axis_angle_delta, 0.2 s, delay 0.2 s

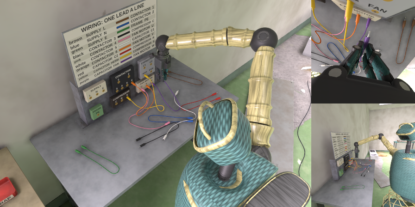R 750 -282 168, 3 0 -100, 9 -100 0, 10. Base. Camera -189 483 1193, 55 -42 -72, -61 -79 0

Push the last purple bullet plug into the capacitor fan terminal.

position: 0.2 0.0 0.0; rotation: 0.11 -0.78 -0.62 0.5; gripper: 0.0
base: 0.0 0.0 0.0
